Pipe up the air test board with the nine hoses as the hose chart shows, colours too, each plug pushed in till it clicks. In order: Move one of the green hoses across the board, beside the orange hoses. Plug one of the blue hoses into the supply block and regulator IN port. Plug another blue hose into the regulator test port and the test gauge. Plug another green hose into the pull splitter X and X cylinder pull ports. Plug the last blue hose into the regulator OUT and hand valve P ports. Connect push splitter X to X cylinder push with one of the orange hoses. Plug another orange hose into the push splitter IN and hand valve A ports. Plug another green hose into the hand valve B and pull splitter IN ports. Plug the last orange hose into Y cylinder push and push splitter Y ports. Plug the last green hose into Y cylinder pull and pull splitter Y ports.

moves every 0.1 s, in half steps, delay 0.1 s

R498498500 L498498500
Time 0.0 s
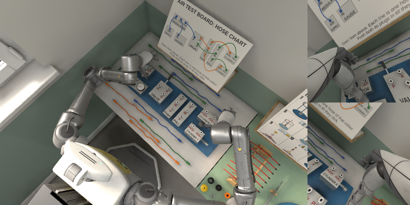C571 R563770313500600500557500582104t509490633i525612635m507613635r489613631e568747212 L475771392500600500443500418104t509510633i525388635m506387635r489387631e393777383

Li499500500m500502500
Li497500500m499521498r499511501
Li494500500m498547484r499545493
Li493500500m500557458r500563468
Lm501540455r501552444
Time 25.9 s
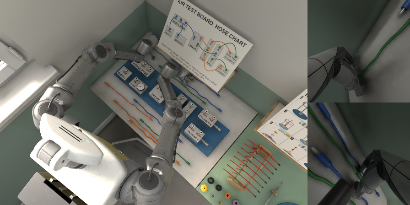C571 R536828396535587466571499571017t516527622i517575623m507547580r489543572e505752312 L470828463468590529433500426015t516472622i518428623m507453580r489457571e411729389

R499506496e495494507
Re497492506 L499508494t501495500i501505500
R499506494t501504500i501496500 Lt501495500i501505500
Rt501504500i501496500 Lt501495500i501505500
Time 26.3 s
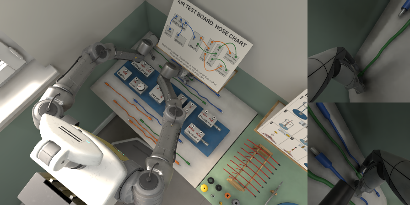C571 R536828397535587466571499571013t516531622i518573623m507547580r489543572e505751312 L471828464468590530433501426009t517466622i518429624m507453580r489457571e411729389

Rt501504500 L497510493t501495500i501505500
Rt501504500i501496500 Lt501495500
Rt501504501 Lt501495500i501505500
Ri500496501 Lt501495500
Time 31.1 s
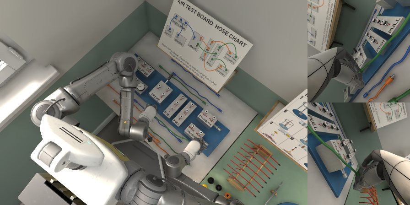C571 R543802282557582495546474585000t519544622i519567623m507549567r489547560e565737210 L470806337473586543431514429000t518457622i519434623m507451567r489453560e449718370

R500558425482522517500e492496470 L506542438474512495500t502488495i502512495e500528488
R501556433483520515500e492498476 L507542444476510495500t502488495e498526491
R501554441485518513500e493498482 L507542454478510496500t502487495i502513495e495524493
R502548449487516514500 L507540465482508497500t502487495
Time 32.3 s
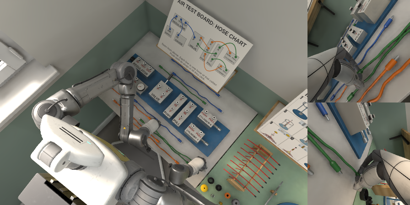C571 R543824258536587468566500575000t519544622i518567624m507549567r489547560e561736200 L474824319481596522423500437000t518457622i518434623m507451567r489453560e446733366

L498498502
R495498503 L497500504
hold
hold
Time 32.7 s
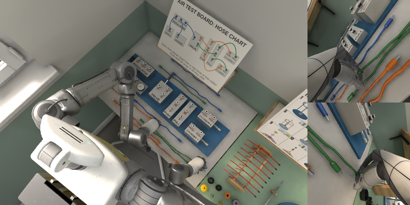C571 R543824258536587468566500575000t519544622i518567624m507549567r489547560e561737200 L474825319481596522423500437000t518457622i518433624m507451567r489453560e445733367

hold
R498504500 L498502500e494510499
R498510500 L496506499e485520501
R498512500 L496510499e481524502
R498510500 L498510500e484522501
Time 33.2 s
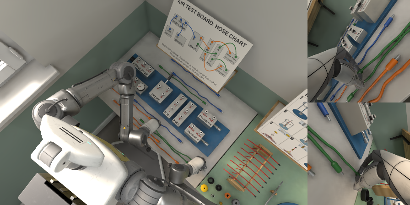C571 R543825258537587468566500575000t519544622i518567624m507549567r489547560e561738201 L474825319481596522423500437000t518457622i518433624m507451567r489453560e444735367

R498508500 L498508498e490516500
R498506500
hold
hold
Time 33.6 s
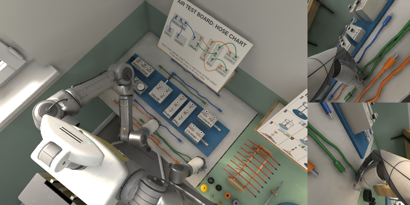C571 R543827258537587468566500575000t519544622i518567624m507549567r489547560e561739201 L474827319481596522423500437000t518457622i518433624m507451567r489453560e441738367

hold
Rt501503499i501497499 Lt500497499i500503499
Rt500501500i500499500 L498500500500498500500t500501500i500501500
Rt500499500i500501500 L498498500i500499500
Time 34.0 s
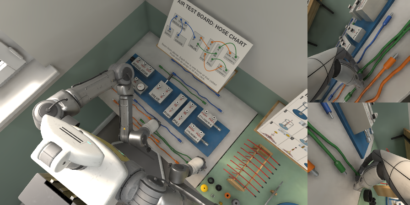C571 R543828258536587468566500575000t519544622i518568624m507549567r489547560e561739201 L474827319481596522423500437000t518457622i518433624m507451567r489453560e441738367

R498494500 L498496500500500498500
R498488500t500499500i500501500 L498490500t500501500i500499500
R498482500t500499500i500501500 L498482500i500499500
R498468500t499492500i500505500m500499505r500498504 L498468500t499507500i500495500m500501505r500502504
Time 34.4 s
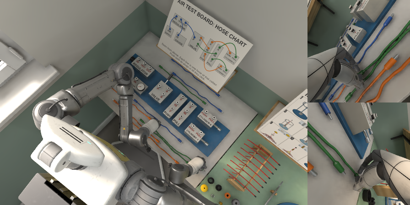C571 R543826258536587468566500575000t518542622i518569624m507549567r489547560e561738201 L474826319482596522423500436001t518459622i518432624m507451567r489453560e441738367

R498458500t498490500i499504499m500498508r500499506 L496458499t498509500i499495500m500502508r500503507
R496468499m500498508r500499506 L498468500i500497500m500502508r500503507
R496486499i500499500m500500506r500499506 Li500501500m500500506r500501506
Ri500498500m500500505 L498498500m500500505r500500504
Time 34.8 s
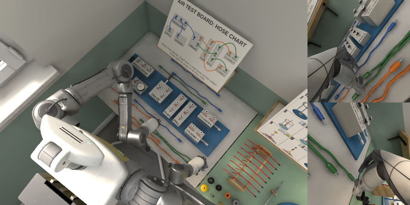C571 R543820258536588468566500575011t517533622i517573624m507547576r489545567e562735199 L474820319482596522423500436011t517467623i518427624m507454576r489456567e441735369

Rt500499500i500497500r500499503 Li500502500r500500503e506492499
Rr500499502 Lm500500502
Li500501500
R500498502t500498500i500501500 L500496502t500502500i500499500
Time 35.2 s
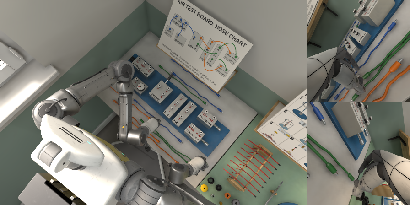C571 R543820258536587468566500575010t517532622i518570624m507547580r489544571e562735199 L474820319482596522423500436011t517468623i518429624m507453580r489456571e442734369

R508490514498500500500t499495500i499505500 L503486517504502503500t499505500i499496500
R519482530498498500500t499491500i499508500e514486523 L512478535507504507500t499508500i499493500
R529472548496496499500t498489500i499510500e522478533 L524476556512504512500t499510500i499491500
R541466563496494499500e525472538 L535478570517506516500t498509500i499491500
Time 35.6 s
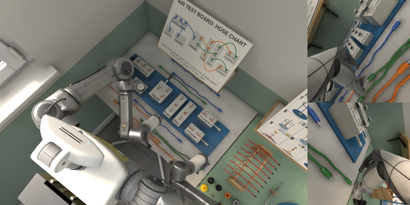C571 R546818262537587467566501576020t515525622i517577624m507547580r489543571e563734201 L476817324479594526422500438020t516474623i517424624m507453580r489456571e442731371

R549462571496494499500e525470538 L542484575522508521500
R553460575496492499500e525468539 L548486579524508521500
R556462578496492499500e525466541 L551486581526508521500
R560466579496492501500e522466543 L551484583526508521500
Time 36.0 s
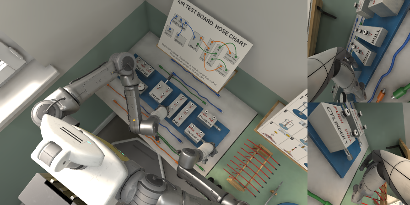C571 R556811277539586466562503579029t514519622i517582624m507547580r489543571e568728209 L485814341467585541419497441031t514482623i516417624m507453580r489456571e447721371

R564472578496492499500e518472542 L551482583524508521500
R567478576496492499500e516476542 L549480583525508519500
R569488577496494497500e512486545 L547474583523506517500e507498497
R573498577498496498500e509498549 L545472584522504514500
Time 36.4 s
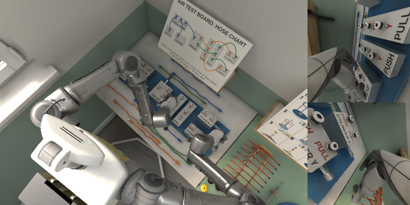C571 R571806293540584465558506582029t514519622i517582624m507547580r489543571e572723218 L495810359458570558416495445031t514482623i516416624m507453580r489456571e453713368

R568510578498498498500e504512554 L536472586517500509500
R564518580499498496500e500520563 L532470588515498505500e485504513
R549528585499500494500e493534576 L522476588510496502500e473512523
R533534592500502492500e487546587 L510486594505494497500e470512527
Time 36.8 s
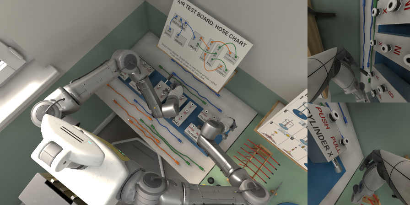C571 R584808308542583463557507582029t514519622i517582624m507547580r489543571e573724230 L503804375453561564417495444031t514482623i516416624m507453580r489456571e452712369

R510534598500506492500e479552598 L502500594500492492500e457522532
R493534600502506492500e470554604 L492510594496488489500e453530534
R476530601502506492500 L484522591492488488500e456526528
R466526599502508492500 L483528588491488486500e465522522
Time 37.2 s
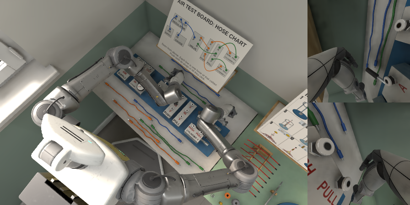C571 R588816330544580461560506579029t514519622i517582624m507547580r489543571e569733249 L504804397450563560422498438031t514482623i516416624m507453580r489456571e444716376

R459522598502508492500 L484536584491488486500
R455520595500508490500 L486538585489488486500
R456516591500506492500 L490540582489488486500
R459512584501506494500 L497538577490490488500
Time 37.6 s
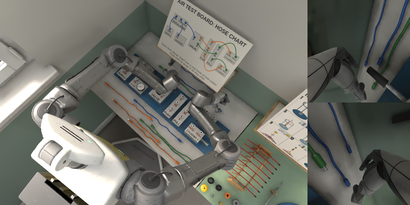C571 R580821350546578457566503575029t514519622i517582624m507547580r489543571e559742270 L501812415451571550428499431031t514482623i516416624m507453580r489456571e437720380

R468506571501504494500 L506536564494492491500
R477502557501504494500e451508566 L514530554496496491500e516538472
R486496540 L519522540497498493500
R493494525 L519514528
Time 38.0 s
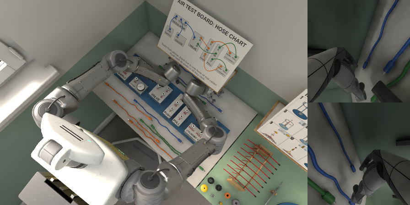C571 R575822364547576455568501573029t514519622i517582624m507547580r489543571e548746286 L503820428452576544432500427031t514482623i516416624m507453580r489456571e436728377

R496496511 L512508512500500498500
R497496504 L504502501
hold
hold
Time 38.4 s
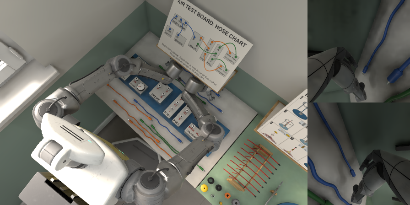C571 R575822367547576456568500573029t514519622i517582624m507547580r489543571e545745290 L506822431453577544432500427031t514482623i516416624m507453580r489456571e439732373

hold
hold
R498500498 L497498495
R499500496
hold
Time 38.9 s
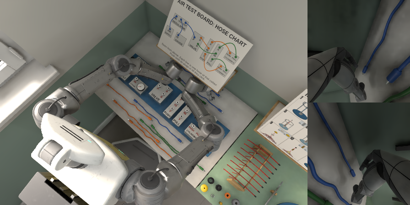C571 R575822367547576456568500573029t514519622i517582624m507547580r489543571e545745290 L506822431453577544432500427031t514482623i516416624m507453580r489456571e439732373

R498496498
hold
hold
R498508500500502500500 L496508499500496500500
R498518500 L498518500500494500500
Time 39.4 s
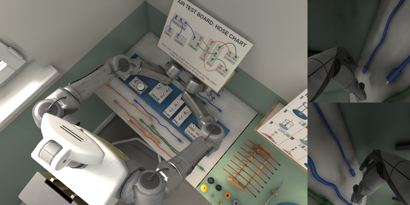C571 R575822367547576456568500573029t514519622i517582624m507547580r489543571e545746289 L506822431453577544432500427031t514482623i516416624m507453580r489456571e439732373

R496524499500504498500 L498526500500494500500
R498522500500504498500 L498524500500494500500
R496520499 L496518497
R498512498 L497510495
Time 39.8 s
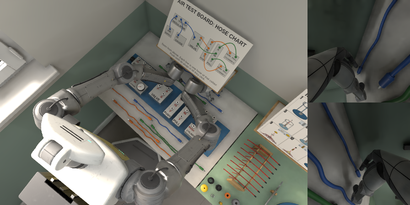C571 R574827367546576454570500571029t514519622i517582624m507547580r489543571e541748291 L506827431451577541436499423031t514482623i516416624m507453580r489456571e442738367

R496506497 L496504497
hold
L494500497
Li500500501
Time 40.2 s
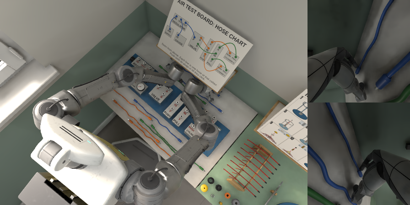C571 R574828367547576455570499571029t514519622i516583624m507547580r489543571e540749292 L506828431451577541436500423031t514482623i516417624m507453580r489456571e443741364

L494500497500500500500
hold
Rt500503500i500498500 Lt500498500i500502500
R498502500t501506500i501495500 Lt501495499i501505499
L494502499
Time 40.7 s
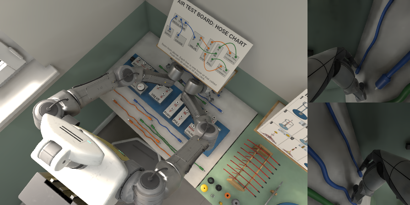C571 R575828367547576455570499571029t515519622i516582624m507547580r489543571e540749292 L506828431451577542436501423030t514481623i516417624m507453580r489456571e443741364

R496504497t501504500i501495500 L494504497
Rt501504500i501495500 Lt500499500i500505500
R496506497i501495500 Lt500498500
Rt501504500i501495500 Lt501497500i501505500
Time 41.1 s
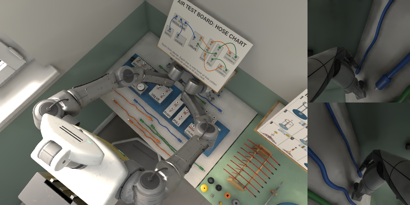C571 R575828367547576455570499571023t515524622i517580624m507547580r489543571e540749292 L506828431451576542436501423025t515477622i517419623m507453580r489456571e443741363

Rt501505500i501495500 L494504497t501496500i501505500
Ri501495500 Lt501496500i501505500
Rt501505500i501494500 Lt501496500i501505500
Rt501505500 Lt501496500i501505500
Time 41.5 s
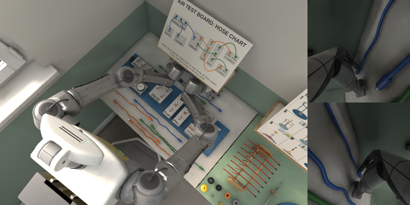C571 R575828367547576455570499571017t516529622i517577624m507547580r489543571e540749292 L506828431451576542436501423019t516473622i517422624m507453580r489456571e443741363

Rt501505500i501494499 Lt501496501i501505500
Rt501505500i501494499 Lt501496501i501505500
Rt501505500i501494499 Lt501496500i501506500
Ri501495500 Lt501495500i501505500
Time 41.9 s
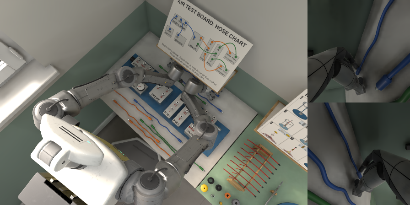C571 R575828367547576455570499571010t517533622i517573624m507547580r489543571e540749292 L506828431451576542436501423013t517468622i517425624m507453580r489456571e443741363

Rt501505500i501495500 Lt501495500i501505500
Ri501495500 Lt501495500i501506500
Rt501505500i501495500 Lt501495500
Rt501505500i501495500 Lt501495500i501506500
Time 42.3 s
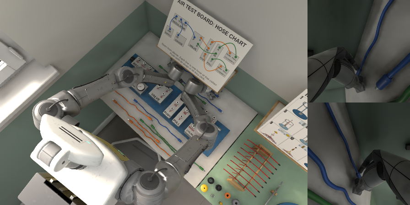C571 R575828367547576455570499571006t517536622i518570624m507547580r489543571e540749292 L506828431451576542436501423007t517464622i517428624m507453580r489456571e443741363

Rt501505500i501494500 Lt501495500i501506499
R497508495t501505500 Lt501495500i501506499
Rt501505500i501494499 Lt501495500i501506499
Rt500502500i501495499 Lt500499500i500501500
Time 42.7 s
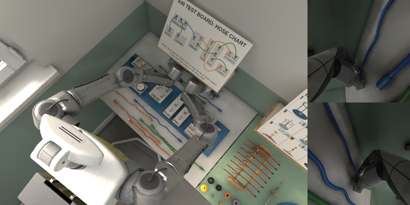C571 R575828367547576455570499571000t518541622i518569625m507547580r489543571e540749292 L506828431451576542436501423000t518459622i518432624m507453580r489456571e443741363

R497506495t498491500i500498499 L494504497i500499500
R499504496t498485500i500502499 L494502497t500501500
R499502496t497481499i499507499 L494500497
R496498497t497481498i499512499 L495498495t500502500i500498500
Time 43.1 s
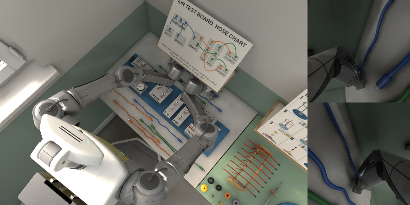C571 R575828367547576455570499571006t517535622i518568624m507547580r489543571e540749292 L506828431451577542436500424000t518459622i518432624m507453580r489456571e443741364

Rt498485499i498516500 L495496495
R498496498t499495500i498514499 Lt500503500i500497500
R498490498t500501501i499504500 L496490499t499507500i499494500
R498480498i500498501 L496480499t498512500i498489500
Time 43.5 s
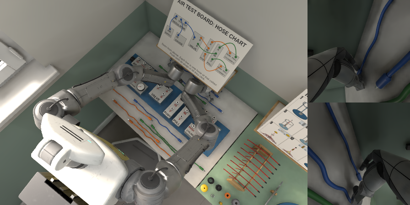C571 R574828367546576455570500571033t514516621i516584623m507547580r489543571e540749291 L506828431451577541436500423003t518460622i518430623m507453580r489456571e442740365

R498470498 L496470497t498514500i499489500
R498464498 L494464497t498513500i499491502
R498472498 L494470499t498511501i499493504e499474516
L496482499i500496503
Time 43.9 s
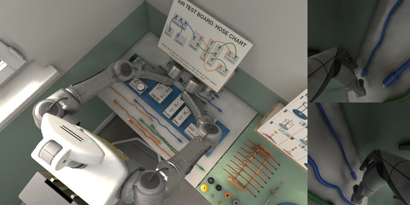C571 R575823367546576455570500571030t514519622i516582624m507547580r489543571e543747290 L506823431451577542435500424024t515475622i517418624m507453580r489456571e441735370

R498496500 Li500499500
Li500502498
Li500503497
R498496498
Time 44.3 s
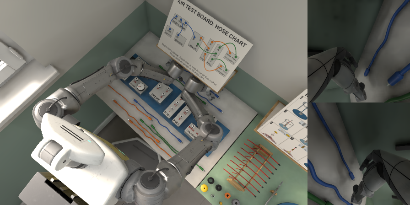C571 R574822367546576455570500571030t514519622i516582624m507547580r489543571e544747290 L506821431451577541436500423032t514482623i516415625m507453580r489456571e441733371

hold
hold
L494498499
hold
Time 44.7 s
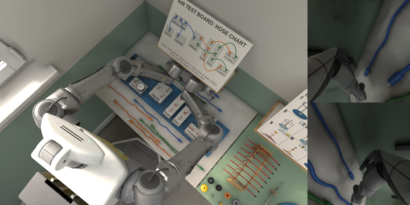C571 R574822367546576455570500571030t514519622i516582624m507547580r489543571e544746290 L506821431451577541436500423031t514482623i516417624m507453580r489456571e441733371

hold
hold
hold
hold
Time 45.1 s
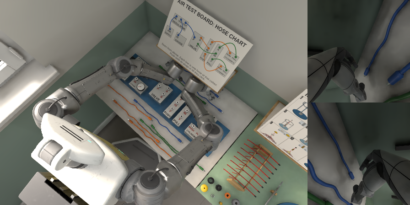C571 R574822367546576455570500571030t514519622i516582624m507547580r489543571e544746290 L505821431451577541436500423031t514482623i516417624m507453580r489456571e441732371

hold
hold
R493508493500502500500e490502508 L493508495500496500500
R488520489500504500500e484508509 L489520492500490500500
